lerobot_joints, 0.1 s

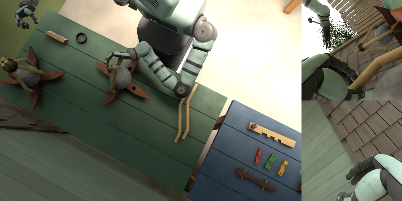R joints 95 122 -87 94 37 61 116, 510 -453 401, 31 94 11, 81 -32 48, 27, tips 13 20 105, 18 59 105, 3 59 105. L joints 83 25 -75 125 -4 -88 42, 479 -124 176, 99 -9 -6, 6 92 -38, 15, tips 13 -25 105, 18 -53 106, 4 -52 105. Torso joints 122. Base. Camera 715 244 1370, -15 -8 -99, -46 89 -1
{"right_j1.pos": 95.1, "right_j2.pos": 122.0, "right_j3.pos": -87.0, "right_j4.pos": 94.1, "right_j5.pos": 36.6, "right_j6.pos": 61.5, "right_j7.pos": 115.6, "right_grip.pos": 33, "right_thumb_x.pos": 13.3, "right_thumb_y.pos": 19.6, "right_thumb_z.pos": 104.5, "right_index_x.pos": 17.7, "right_index_y.pos": 59.0, "right_index_z.pos": 105.4, "right_middle_x.pos": 3.0, "right_middle_y.pos": 58.6, "right_middle_z.pos": 105.3, "left_j1.pos": 83.0, "left_j2.pos": 25.2, "left_j3.pos": -75.1, "left_j4.pos": 125.0, "left_j5.pos": -4.3, "left_j6.pos": -87.9, "left_j7.pos": 41.8, "left_grip.pos": 18, "left_thumb_x.pos": 12.6, "left_thumb_y.pos": -25.0, "left_thumb_z.pos": 104.8, "left_index_x.pos": 18.2, "left_index_y.pos": -52.6, "left_index_z.pos": 105.6, "left_middle_x.pos": 3.5, "left_middle_y.pos": -52.2, "left_middle_z.pos": 105.5, "t1.pos": 122.2, "forward.pos": 0.0, "left.pos": 0.0, "turn_left.pos": 0.0}

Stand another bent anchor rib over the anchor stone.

{"right_j1.pos": 95.1, "right_j2.pos": 122.0, "right_j3.pos": -87.0, "right_j4.pos": 94.1, "right_j5.pos": 36.6, "right_j6.pos": 61.5, "right_j7.pos": 115.6, "right_grip.pos": 33, "right_thumb_x.pos": 13.2, "right_thumb_y.pos": 19.7, "right_thumb_z.pos": 104.5, "right_index_x.pos": 17.6, "right_index_y.pos": 59.3, "right_index_z.pos": 105.5, "right_middle_x.pos": 3.0, "right_middle_y.pos": 58.6, "right_middle_z.pos": 105.3, "left_j1.pos": 82.9, "left_j2.pos": 25.2, "left_j3.pos": -75.1, "left_j4.pos": 124.9, "left_j5.pos": -4.4, "left_j6.pos": -87.8, "left_j7.pos": 41.8, "left_grip.pos": 21, "left_thumb_x.pos": 12.6, "left_thumb_y.pos": -24.0, "left_thumb_z.pos": 104.8, "left_index_x.pos": 18.2, "left_index_y.pos": -54.6, "left_index_z.pos": 105.6, "left_middle_x.pos": 3.5, "left_middle_y.pos": -54.2, "left_middle_z.pos": 105.5, "t1.pos": 122.2, "forward.pos": 0.0, "left.pos": -0.2, "turn_left.pos": 0.0}
